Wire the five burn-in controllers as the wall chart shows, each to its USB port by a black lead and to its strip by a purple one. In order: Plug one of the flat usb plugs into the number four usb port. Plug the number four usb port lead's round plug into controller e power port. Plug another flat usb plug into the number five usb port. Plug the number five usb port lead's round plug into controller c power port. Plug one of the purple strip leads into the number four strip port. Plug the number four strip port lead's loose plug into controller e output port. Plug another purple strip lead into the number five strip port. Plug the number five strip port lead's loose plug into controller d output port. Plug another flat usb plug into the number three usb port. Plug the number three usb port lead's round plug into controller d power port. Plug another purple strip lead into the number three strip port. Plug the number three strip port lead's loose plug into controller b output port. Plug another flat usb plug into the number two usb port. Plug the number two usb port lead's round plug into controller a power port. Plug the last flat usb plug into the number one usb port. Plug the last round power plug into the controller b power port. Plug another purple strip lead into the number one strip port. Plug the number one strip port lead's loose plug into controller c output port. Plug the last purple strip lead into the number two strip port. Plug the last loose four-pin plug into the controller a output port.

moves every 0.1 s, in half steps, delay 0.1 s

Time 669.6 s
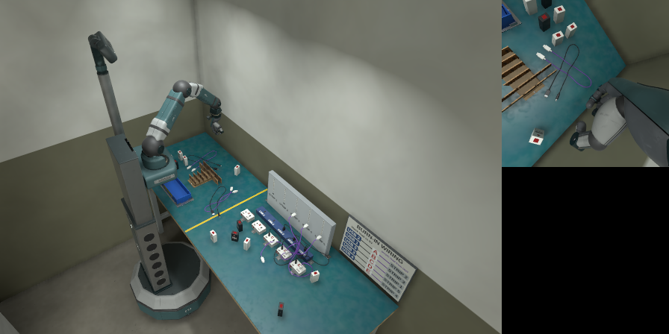C540 R450842734547581465444558559019t517524606i517570608m506544574e410728677

R441496513489466504500
R442496509489466504500
R444494507491464503500
R444494507491464503500
R442496505491466505500
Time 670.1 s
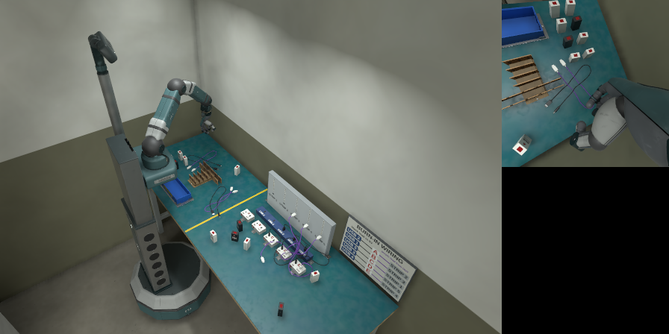C540 R435840737555580475427560533019t517524606i517570608m506544574e402727679

R442496505491466505500
R445496503491464505500
R445494501491464505500
R445496499491464505500
R445496499491466505500
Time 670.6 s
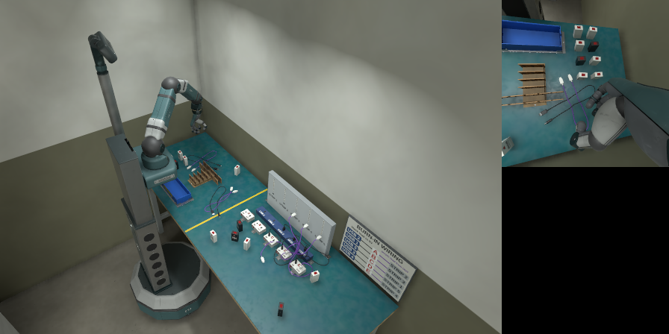C540 R421839738558581487419559503019t517524606i517570608m506544574e395726681

R458496497493474503500
R480498499498486502500
hold
hold
hold
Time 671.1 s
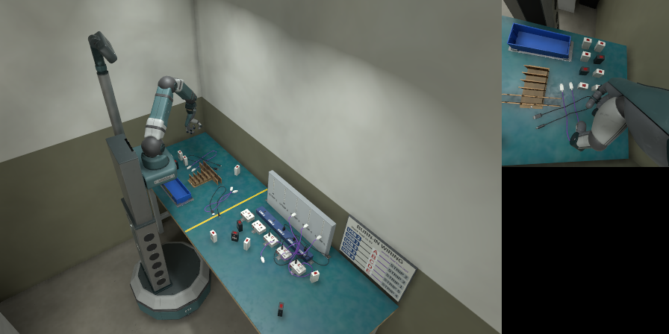C540 R415839738558581493419557491019t517524606i517570608m506544574e392725681

hold
R478498496496486501500
R454496494493472505500
R442494494491464505500
R444494493491464505500
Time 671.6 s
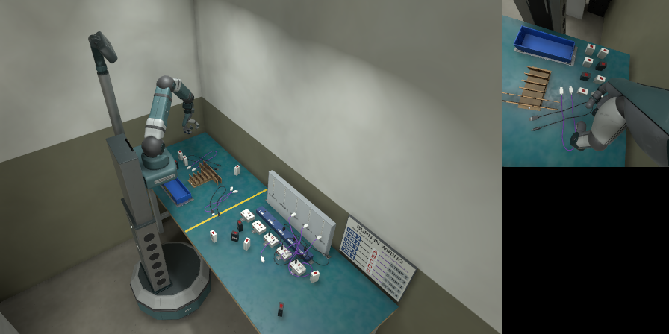C540 R407838738557582499420555476019t517524606i517570608m506544574e388724681

R449496492491464507500
R451496490491464507500
R451494490491466507500
R451494488491466507500
R452494486491466507500
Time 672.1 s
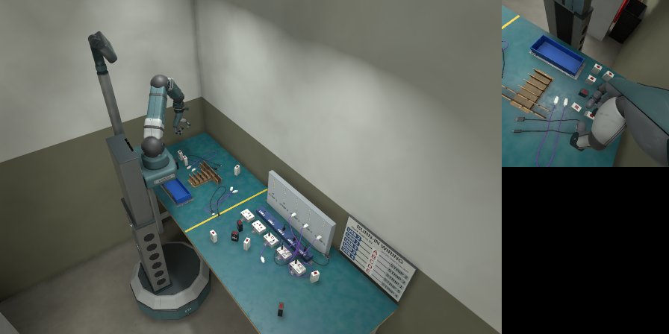C540 R393837736551586509430547447019t517524606i517570608m506544574e381723681

R452496486491466507500
R452494486489464506500
R454494484489464508500
R456494483490466509500
R456494483490466509500
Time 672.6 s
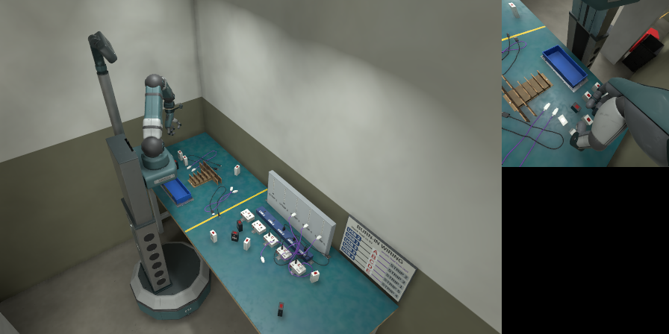C540 R380836732541590517448538423019t517524606i517570608m506544574e374722680

R457494481489466508500
R457496481489466508500
R462496482491470507500
R470496485493476507500
R480496489493482505500
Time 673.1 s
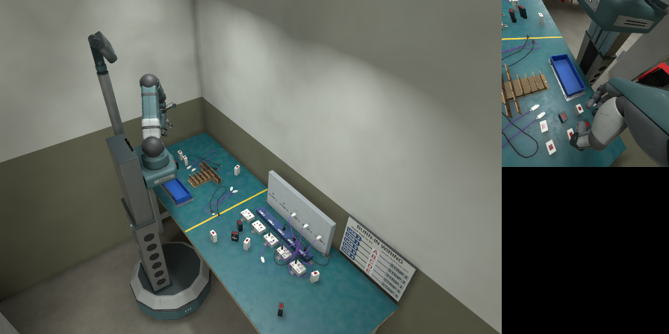C540 R368835728530594519470528409019t517524606i517570608m506544574e368721678

R487498492495488503500
R494500497
hold
hold
hold
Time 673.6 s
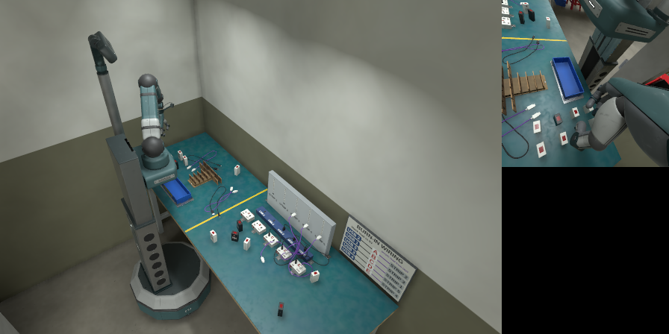C540 R366835727527594518475525407019t517524606i517570608m506544574e367721678

hold
B499500498
B498500493
B495500485
B492500476
B489500468
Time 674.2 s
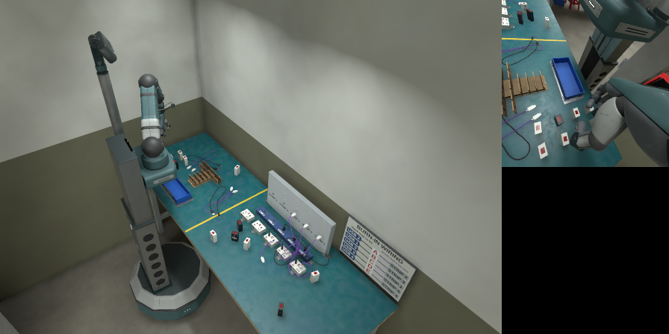C540 R369835726528594518472525407019t517524606i517570608m506544574e368721677

B486500460
R502500498 B483501453
B481501446
B480501440
B478501435
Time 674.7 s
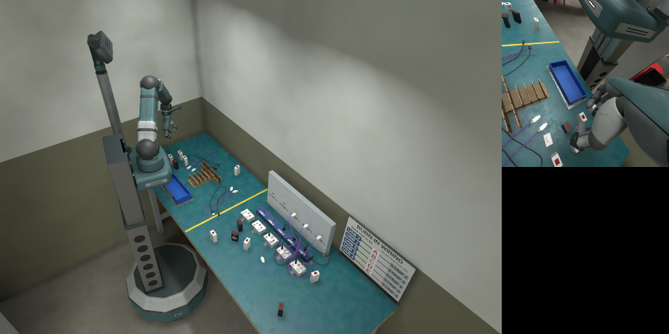C540 R381835720530594513457525413019t517524606i517570608m506544574e372721671

B475502429
B473502424
B473502422
B472502419
R502500500 B471502417
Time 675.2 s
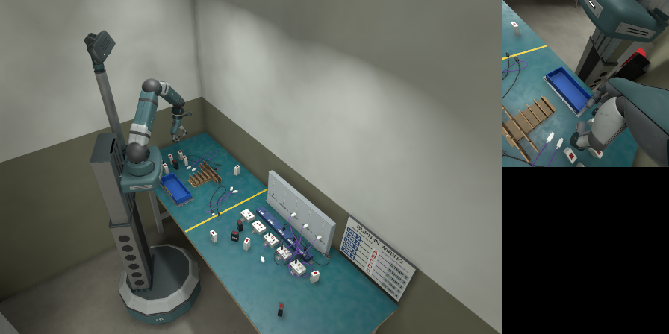C540 R397835705533594504436525428019t517524606i517570608m506544574e376721661

B470502415
B470503414
B470503413
B471503416
B471502419
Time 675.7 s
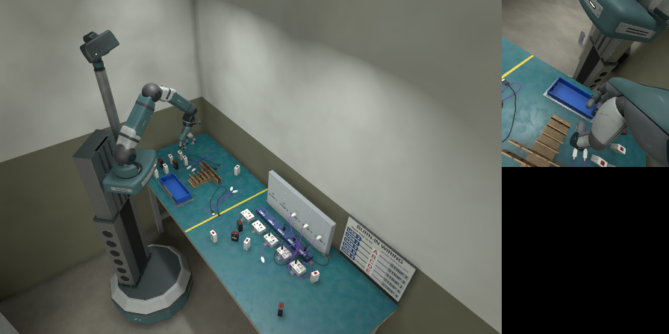C540 R411835684532594494416525452019t517524606i517570608m506544574e377721648

B472502421
B473502423
B475502426
B476502432
B478502438
